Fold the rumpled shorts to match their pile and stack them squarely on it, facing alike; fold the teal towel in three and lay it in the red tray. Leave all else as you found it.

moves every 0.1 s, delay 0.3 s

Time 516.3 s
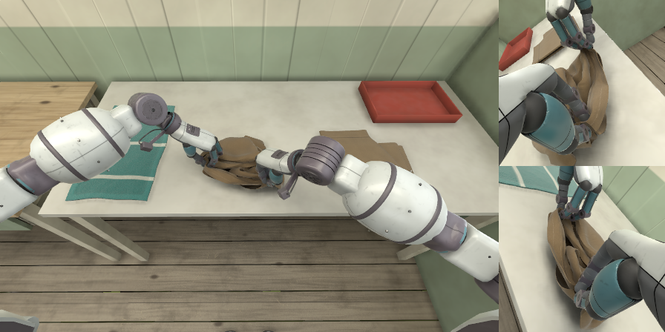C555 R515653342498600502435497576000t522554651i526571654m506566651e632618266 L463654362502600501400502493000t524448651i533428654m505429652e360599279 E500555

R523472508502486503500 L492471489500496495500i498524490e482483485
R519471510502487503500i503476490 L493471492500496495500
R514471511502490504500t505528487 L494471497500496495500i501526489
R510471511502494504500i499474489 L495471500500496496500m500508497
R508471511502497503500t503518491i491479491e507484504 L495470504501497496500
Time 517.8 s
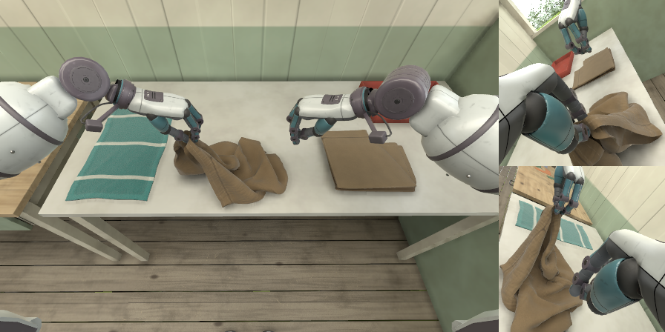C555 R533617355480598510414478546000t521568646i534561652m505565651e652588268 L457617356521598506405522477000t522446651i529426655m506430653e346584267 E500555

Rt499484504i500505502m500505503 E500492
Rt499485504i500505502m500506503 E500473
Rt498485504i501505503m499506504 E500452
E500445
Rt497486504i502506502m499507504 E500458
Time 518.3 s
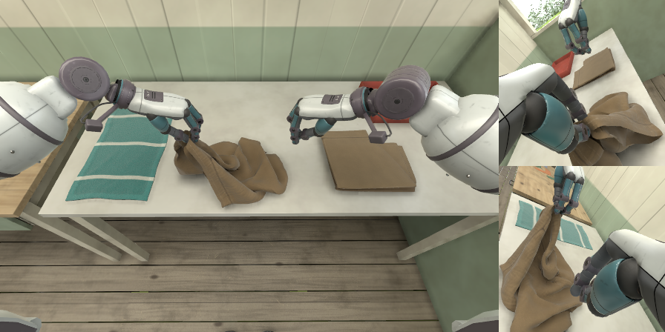C555 R533617355480598510414478546000t520565646i532563654m505564652e652588268 L457617356521598506405522477000t522446651i529426655m506430653e346584267 E500555

Rt497486503m499508504
Ri502507501
Rt496487503
Ri502509502m498509504
hold
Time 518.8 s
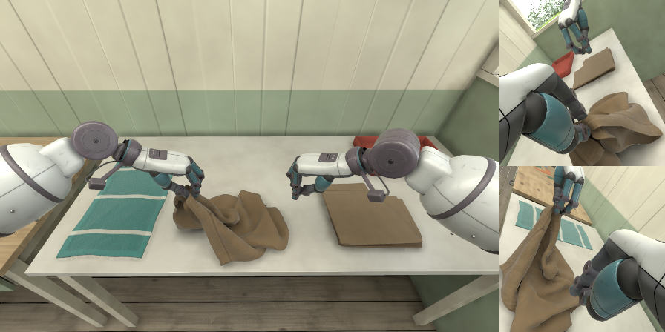C542 R533621352480598510414478546000t520562645i533562655m505563652e652593265 L457621353521598506405522477000t522446651i529426655m506430653e346589265 E500543

Rt501498501i500505501m500501500
Rt502500502m501499500
R500500499t503507500i499501500m502497499
R499501497500501500500t503497502i499510501m501506500 L499501503
R497502495499502499500t502474504i501529503m501517500 L498502506
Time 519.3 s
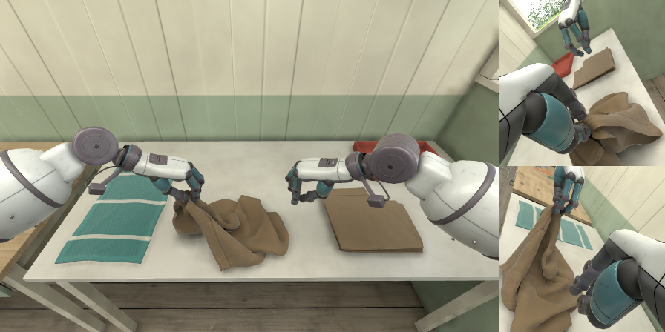C542 R533621352480598510414478546000t516549648i533564655m503572656e652593265 L457622353521598506405522477000t522446651i529426655m506430653e346589265 E500542

R495503492499504498500t501461503i502543502m500531500 L496503511500500501500
R493504490499505498500t501465501i500531500m501524500 L495504515
R492506488498507498500i498520497m501519499 L495505518499500501500
R490507486498507498500i497506497 L495507519499500501500
R489508486498507497500 L494507520500500502500
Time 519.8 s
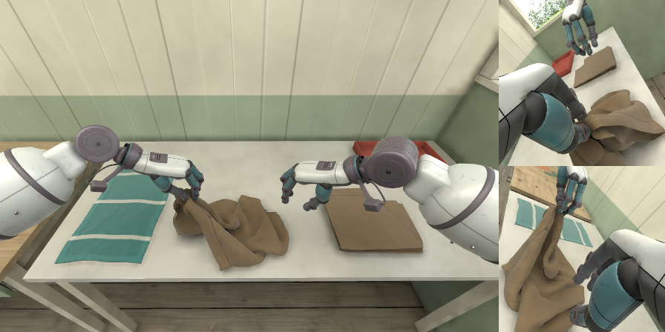C542 R532622349483598510415480549051t519523653i533595658m505593656e652593264 L456623356521598506405522477000t522446651i529426655m506430653e346590266 E500542

R488509486498508497500t501499501 L493508520
R488508487498508497500t501500501 L493508520500500501500
R487508488498507497500 L494508519500500501500
R487509490498507497500 L495508518500500502500
R486510490498508497500 L494509518500500502500
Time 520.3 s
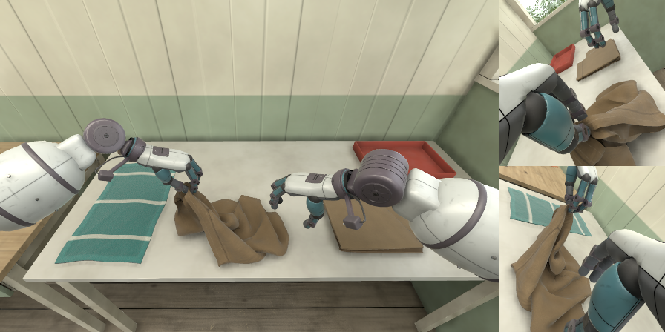C542 R526626342488599508422486561076t520509653i530606655m506606655e650597264 L453626366519598505405520477000t522446651i529426655m506430653e351592271 E500542

R486510491499507497500 L494509517500501501500
R486510492499506498500 L494509516500502501500
R486510493499506499500 L495510516500502501500
R485511493498506499500 L495511515500502501500
R484511493498506499500 L494511515500502501500
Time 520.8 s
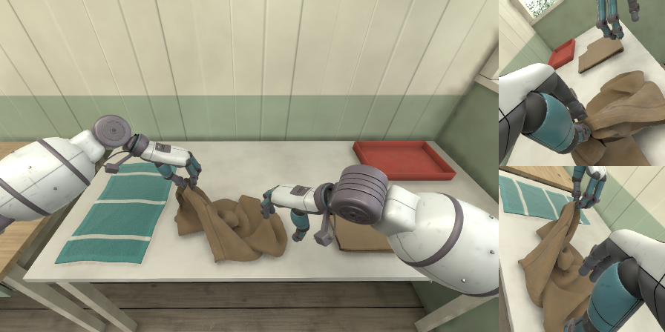C542 R520631337494600506430491571076t521510653i530606655m506606655e643605267 L450631376517598504404518478000t522446651i529426655m506430653e355595277 E500542

R483511494499506499500 L494510516500503501500
R482512494499506498500 L494511515500503501500e509500512
R482512494499505498500 L495512514500503501500
R482512494499505499500 L495512514501503501500
R482513495499506499500 L495513514500503501500
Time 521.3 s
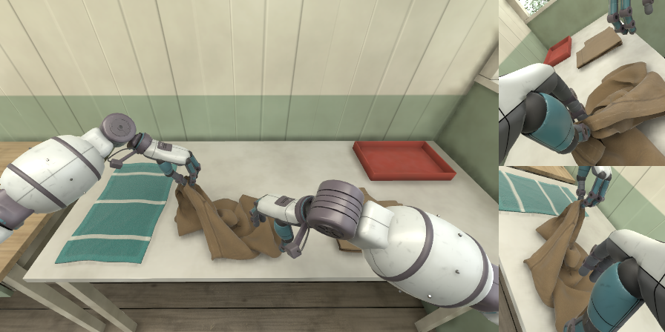C542 R512637333496600504438495579076t521510653i530606655m506606655e634615270 L447637384516599503403516483000t522446651i529426655m506430653e360597282 E500542

R481513496499506499500 L495513513500502502500
R480513497499506499500 L495513513500502502500
R482513497499505499500 L495512511500502501500
R484511498499505499500 L497510509500502500500
R488508499 L497507507501502501500
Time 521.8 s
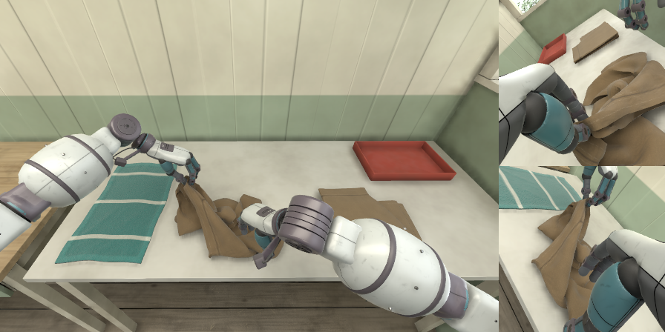C542 R502643331499600502447498585076t521510653i530606655m506606655e623625273 L444644391514599502402514488000t522446651i529426655m506430653e365598288 E500542

R491505499499502499500 L498505505
R496503499
R498501500500501500500 L500501501500500500500
L500500500
hold
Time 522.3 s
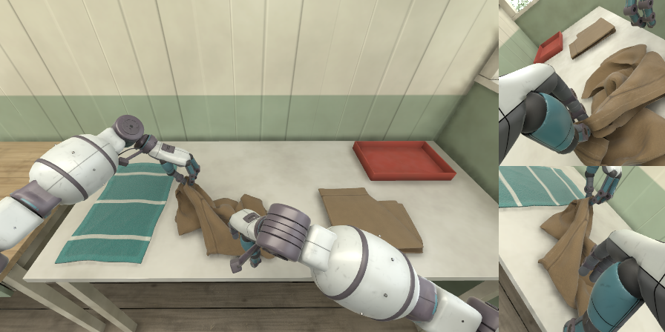C542 R496648330500600500452500588076t521510653i530606655m506606655e613631274 L443648395514599502401514491000t522446651i529426655m506430653e369599292 E500542

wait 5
R497501502t500501500m500499500
R492501504500501500500t500504500i499496500m500496500e493501506
R487502507500502500500t501507500m500498500e487503509
R484504510500504500500t500501500i499500500 L500501500
R481506512500504500500t500501500i500499500m500499500 L500502499
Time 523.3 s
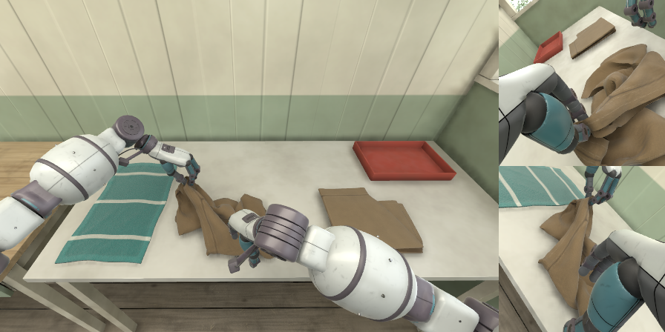C542 R495648330500600500453500588076t521510653i530606655m506606655e612632275 L443648395514599502401514491000t522446651i529426655m506430653e369599292 E500542

R479507513501505500500t500499500 L500501498
R479508513501505500500 L500500498
R481510511500505500500m500499500 L500501498
R483511511500505500500 L501502498
R484513510501505501500
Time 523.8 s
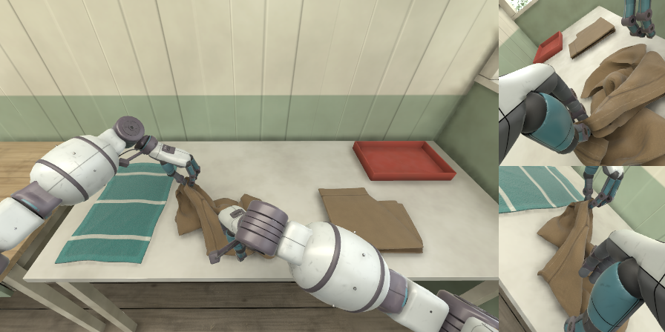C542 R487651335500600500459500591069t521514653i530603655m506603655e602635279 L443649394514599502401514491000t522446651i529426655m506430653e369600291 E500542

R486514509501505501500 L501502498
R488514508500504500500 L501502498
R489514507500504500500 L501502497
R490516506501503500500e490504500 L501502498
R491519505501503500500e493504498 L501503497
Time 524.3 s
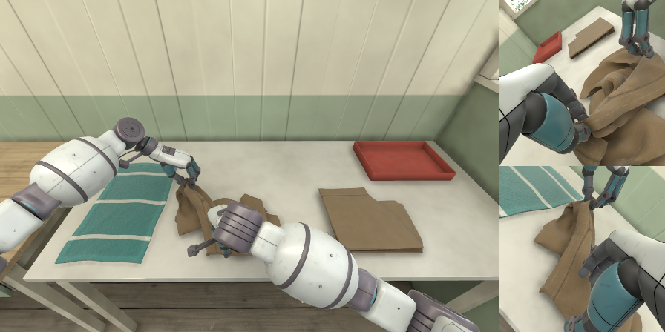C542 R478657341500600500467500594068t521514653i530602655m506602655e591639280 L443649393514599502401514491000t522446651i529426655m506430653e369600291 E500542

R493521505500503500500 L501503497
R494520504 L501503497
R495519502500502500500 L501503497
R497515502 L501502497
R498511502 L501501498
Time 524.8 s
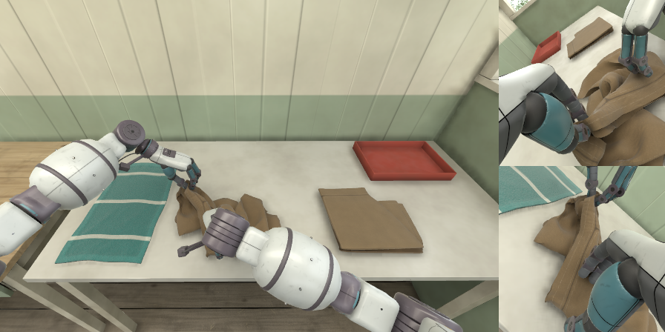C542 R473666344500600500473500596068t521514653i530602655m506602655e585641280 L444651392514599502401514491000t522446651i529426655m506430653e369601290 E500542

hold
R500502500
hold
hold
hold
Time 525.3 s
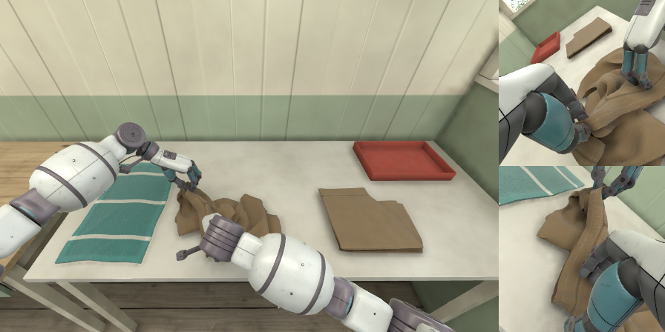C542 R471673345500600500475500597068t521514653i530602655m506602655e583643278 L444652391514599502401514491000t522446651i529426655m506430653e368601289 E500542

R500502500
R500504500
R500505500
R500505500
R500505500
R500506500
R500506500
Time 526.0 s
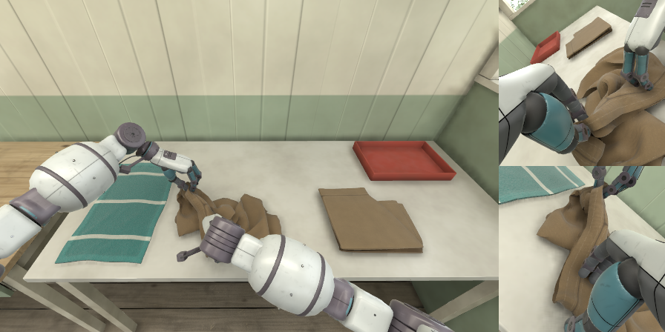C542 R471674345500600500475500597068t521514653i530602655m506602655e583644277 L444652391514599502401514491000t522446651i529426655m506430653e368601289 E500542

R501506500m500501500
R500500500
hold
R500500500
Ri500500499
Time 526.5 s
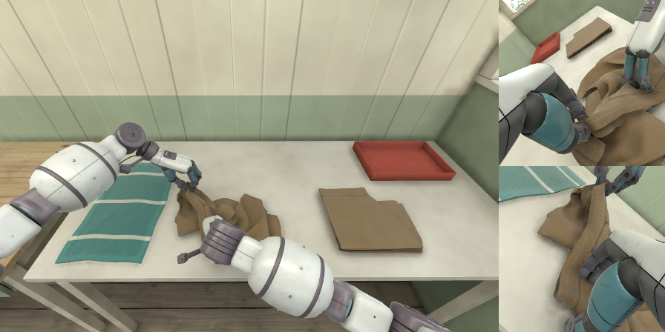C542 R471676345500600501475499597068t521514653i530602655m506602654e583644277 L444652391514599502401514491000t522446651i529426655m506430653e368601289 E500542

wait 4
R501501500i500499501
R501502500
hold
R500502500
hold
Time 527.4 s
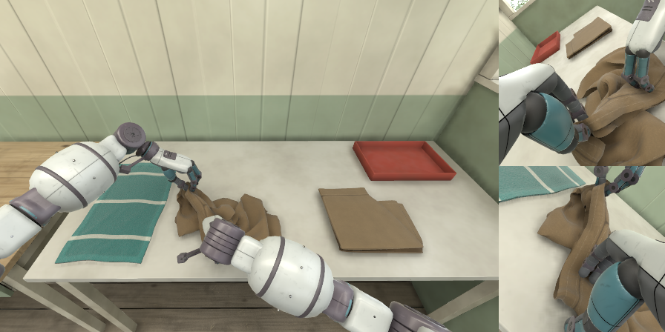C542 R471675345500600500475500597068t521514653i530602654m506602654e583644277 L444652391514599502401514491000t522446651i529426655m506430653e368601289 E500542

R500503500t500502500i500498500m500498500
Rt500504500m500499500
Rt500501500i500499500
Rt500502500i500499500
Rt500508500i500494500m500497500
Rt500501500i500498500m500498500
Rt500501500m500500501
Rt500509499i500493499m500496500
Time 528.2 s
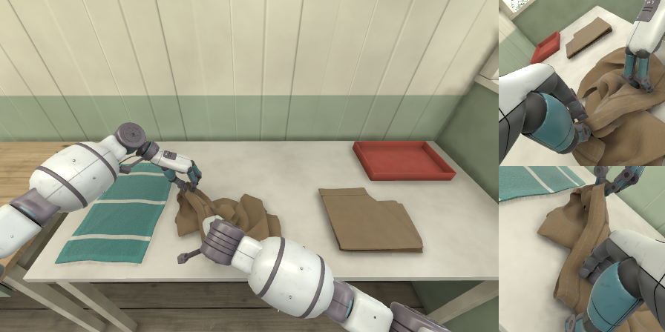C542 R471676345500600501475499597065t522516653i530601655m506602654e583644276 L444652391514599502401514491000t522446651i529426655m506430653e368601289 E500542

Rt500501500i500498500m500498500
Rt500501500i500496500m500495500
Rt500503500i500496500m500498500
Rt500498500i500499500m500500501
Rt500501500i500497500m500498500
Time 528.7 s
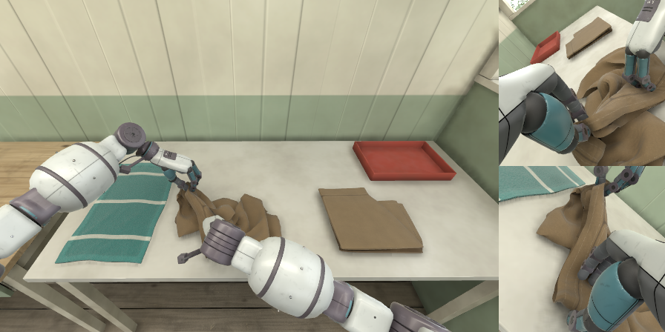C542 R471676345500600501475499597053t522524653i530596654m506598654e583644276 L444652391514599502401514491000t522446651i529426655m506430653e368601289 E500542

Rt500503500m500499500
Rt501514498i500490499m500496499
R500503499t502523495i500485497m500493498
Rt502524494i500483497m500491499
Rt501516496m500491499
Rt500503500i500496500m500494500
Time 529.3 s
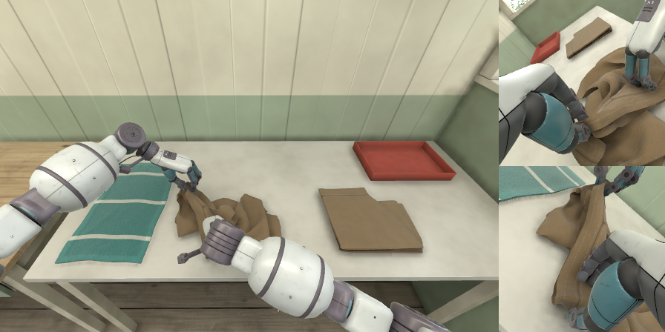C542 R471676345500600501475499597041t522531652i530591654m506595653e583644276 L444652391514599502401514491000t522446651i529426655m506430653e368601289 E500542

Rt499495503i500501501
R500502500t499491504i500503502m500498501
R500503500t499492503i500503501
Rt499494502i500502501m500498501
Ri500502501m500498501
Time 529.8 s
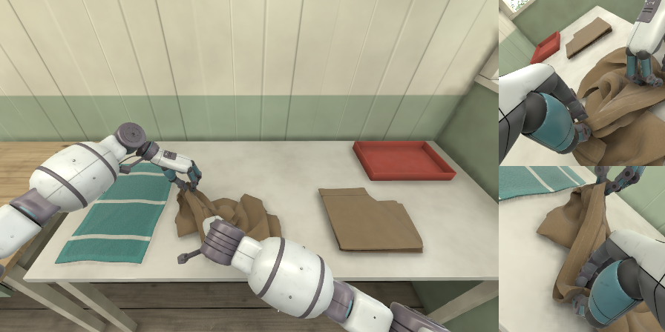C542 R471676345500600500475500597016t523546650i530578653m506587653e583644276 L444652391514599502401514491000t522446651i529426655m506430653e368601289 E500542

Rt500498501
Rt500496501i500503501m500499501
R501503499t500492501i500506501m500501501
Rt500491501i500507501m500502501
Rt500493500i500507500
R500502500i500506500
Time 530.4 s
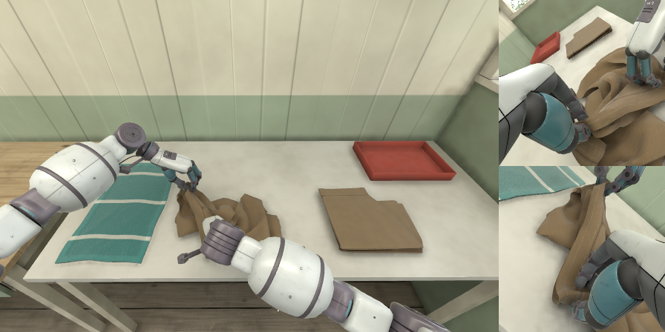C542 R471676345500600501474499597026t522537653i530581654m506586654e583644276 L444652391514599502401514491000t522446651i529426655m506430653e368601289 E500542

Ri500506500
R500503500i500505501m499501500
Rt500502500i500500501m499498500
Rt500505499m500499500
R500502500t501512498i500494499m500496499
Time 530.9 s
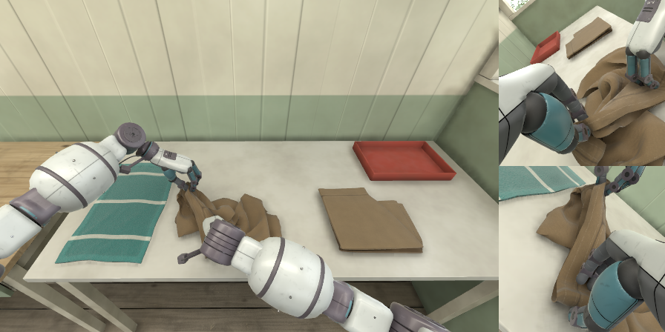C542 R471676345500600501474499597039t522529653i530588654m506587654e583644276 L444652391514599502401514491000t522446651i529426655m506430653e368601289 E500542

Rt501519495i500490497m500493498
Rt502522494i500486496m500491498
Rt501518494i500488497m500491498
R501502499t501509498i500493499
Rt500501501i500499500m500496500
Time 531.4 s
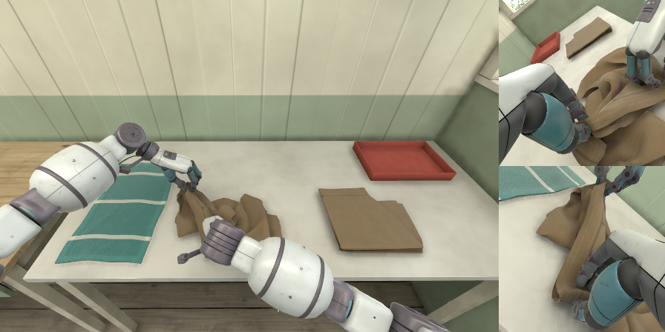C542 R471676345500600500475500597018t522544650i530580653m506584653e583644276 L444652391514599502401514491000t522446651i529426655m506430653e368601289 E500542

R500502499t499496503i500501501
Rt499494503i500502501m500498501
R500503499t499493503i500503502
Rt499493502
hold
Rt500495501i500502501m500499501
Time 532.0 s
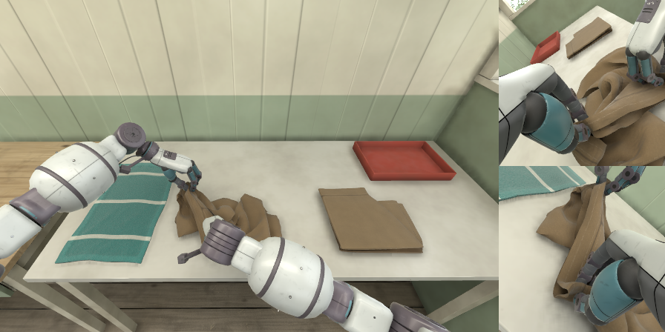C542 R471676345500600500474500597007t522549650i530575652m506579653e583644276 L444652391514599502401514491000t522446651i529426655m506430653e368601289 E500542

Rt500493501i500503501m500501501
Rt500492501i500504501m500502501
R500503500t500496501i500502501m500500501
Rt500501500m500500501
Rt501508499i500497499m500499500
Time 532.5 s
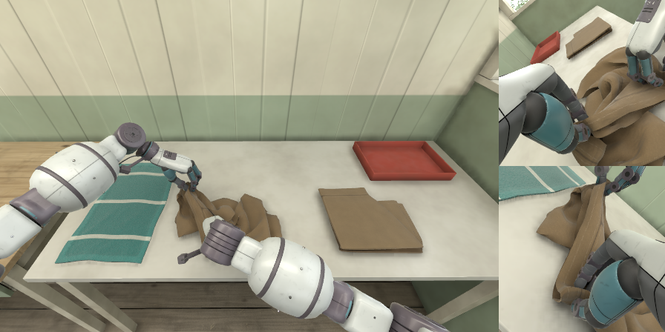C542 R471676345500600501474499597018t521540652i530577654m506579654e583644276 L444652391514599502401514491000t522446651i529426655m506430653e368601289 E500542

Rt501513497i500494498m500497499
R500502499t502517495i500490497m500495498
R500502499t502520493i499488496m500493498
Rt502521491i499487495m501491497
Rt503522490i499485494m501491497
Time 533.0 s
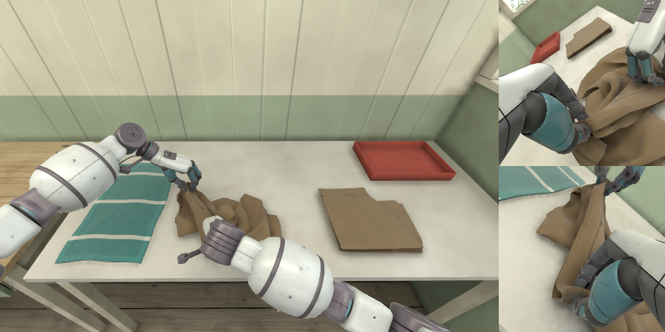C542 R471676345500600500475500597009t522546651i530573653m506578653e583644276 L444652391514599502401514491000t522446651i529426655m506430653e368601289 E500542

R501503499t503521491m500492497
hold
Rt503519492i500485495m500493498
Rt503517493i500486495
Rt503521491i500483494m501492498
Rt503522490i500482493m500491497
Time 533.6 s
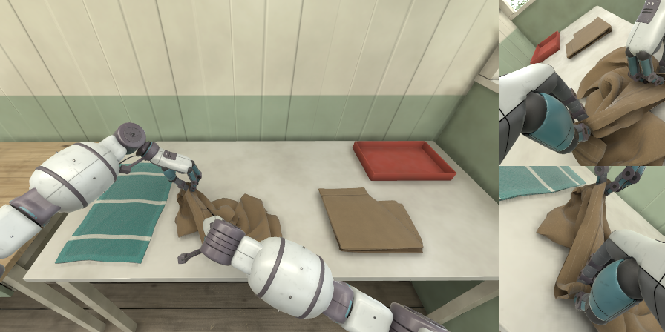C542 R471676345500600500474500597000t522552650i529572653m506574652e583644276 L444652391514599502401514491000t522446651i529426655m506430653e368601289 E500542

Rt504524490i500481493
Rt504524489i500480492m500491496
Rt504525489m501491497
Rm501490497
hold
Rt504526488i501479491
Rm500490496
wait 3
R504499499500499500500 L501498497
R508495499499496500500 L503496493
R513489500499492500500 L506493488
R517483500499490500500m501490496 L509490484
R521478501500487500500i500478491 L511489480
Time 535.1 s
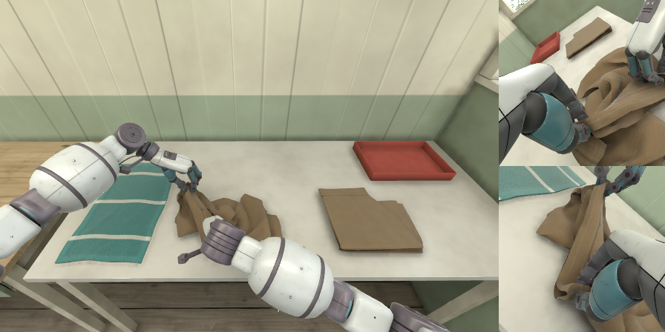C542 R472676345500600501474499596000t521553650i529571653m505572653e584644276 L444652390514599501401514491000t522446651i529426655m506430653e368601288 E500542

R523475502500486501500 L512489479
R524474502500486501500t504526488 L512487481
R524474502500487502500e536476507 L512486484500499499500
R525474502501488502500t504527488 L512486485500498498500
R526474503502489502500 L511486484499498498500
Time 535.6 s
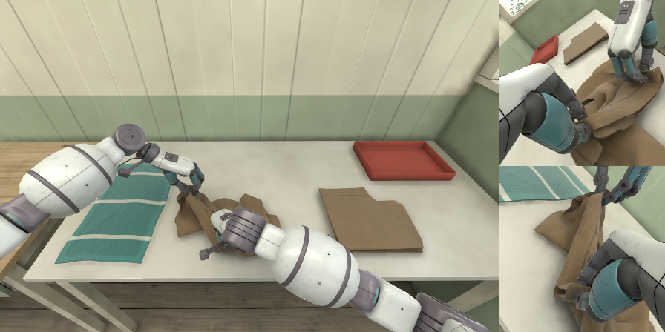C542 R481667346500600501456499590000t521552650i530571654m506571653e597637279 L449647382513599502401513491000t522446651i529426655m506430653e364601284 E500542

R526473503502490503500m501490496 L511485484499498498500
R527474503502490503500i499478491 L511484485500498498500
R527474503502490503500 L511484487500498498500
R526474504502489503500t504527487i500477491m500490495 L511483488500497498500
R525474505502489503500t505528487 L511482489e493493497
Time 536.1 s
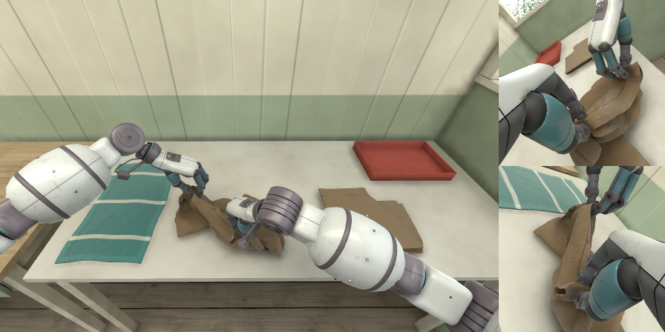C542 R493653347496600504438495578000t522553651i530571654m506571654e615625280 L455639374515599502402515488000t522446651i529426655m506430653e360599280 E500542

R524474505502490502500i500477490m501489495 L510482489500498499500
R523474505502490502500 L510481491500498498500
R522473505502489503500 L510482492500497498500
R520473506502489503500i494480491 L509481495500497498500
R519473506502490503500t503528487 L509480497500498498500
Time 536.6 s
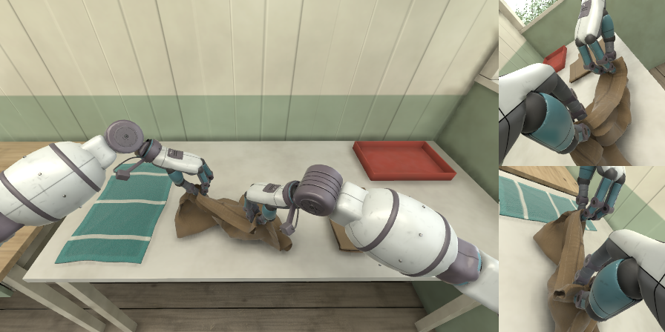C542 R506640349491599507425489565000t522553651i534569654m506570654e631612278 L460630367517598503403518483000t522446651i529426655m506430653e357596278 E500542

R517473507501493503500 L508479499500498497500
R515473508501495503500 L508480500501498497500
R515472510502497503500i495479491m500489495e511481499 L508478502501497497500
R514471511502498504500i495478490 L509476503501497497500
R515470514502499504500 L509474505501497497500
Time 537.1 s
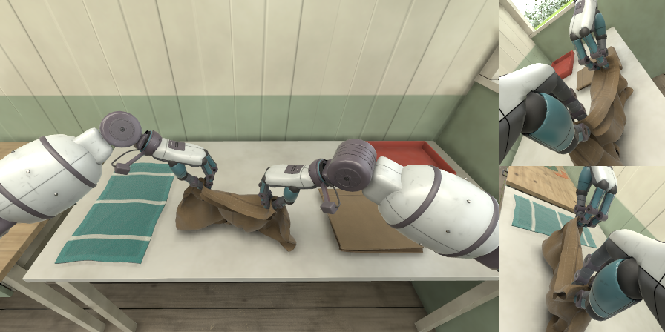C542 R516626352484598509415482550000t522554651i534569654m506570654e642599277 L465620365521598504405521479000t522446651i529426655m506430653e356595278 E500542

R514471515501498504500t506528487m501488495 L509475506501498496500
R513471516501498503500 L508474508501498496500
R512469518502498503500i503476490m502487494 L507474509501497497500
R512470518502499504500 L507473510501497497500
R511470519502499504500 L507473510501497496500
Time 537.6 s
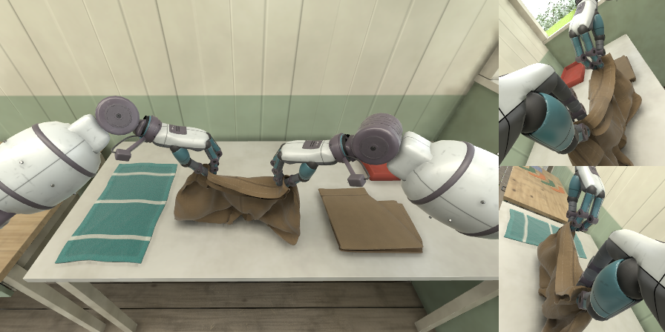C542 R523611359478597511415475546000t517554651i526570654m505571655e646592277 L470608367526596507407527475000t522446651i529426655m506430653e357593281 E500542

R510471520502498504500t509530486 L506473510501497496500m501508496e503492510
R508471520502498503500 L504474511501497497500
R506473521502499503500 L503474512502497497500
R504474521502499504500 L502475512502497496500
R502475521502499504500 L501476512502497496500
